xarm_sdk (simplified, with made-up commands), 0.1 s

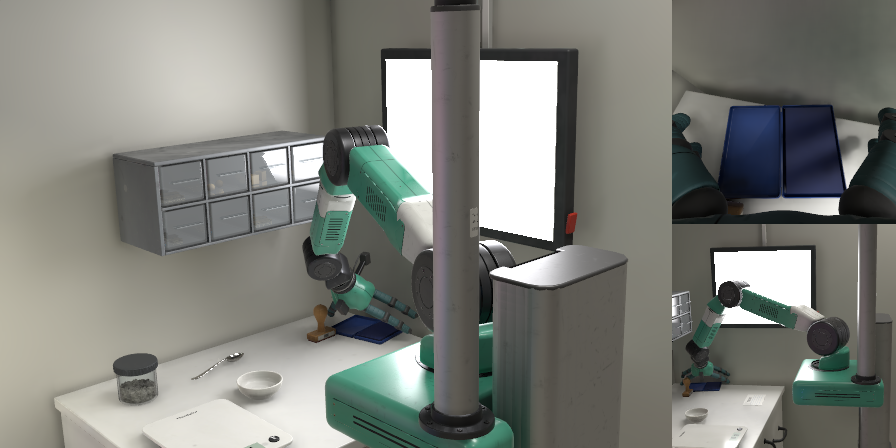R 631 -351 887, 15 -68 -72, -98 -22 0, 126, tips 18 -100 127, 18 101 129, -18 101 129, -18 -102 129. Camera -680 848 1530, 74 -62 -23, -65 -76 -4
arm.set_servo_cartesian([630.7, -350.6, 887.3, 179.7, -43.7, -77.4])
arm.set_gripper_position(850)
arm.move_thumb(18.4, -100.2, 127.3)
arm.move_index(18.4, 101.4, 129.2)
arm.move_middle(-18.4, 101.4, 129.2)
arm.move_ring(-18.4, -101.8, 128.9)

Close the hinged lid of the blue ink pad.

arm.set_servo_cartesian([633.8, -350.6, 884.3, 180.2, -43.6, -78.0])
arm.move_thumb(18.4, -87.2, 138.3)
arm.move_index(18.4, 88.4, 138.2)
arm.move_middle(-18.4, 88.4, 138.2)
arm.move_ring(-18.4, -88.8, 137.9)
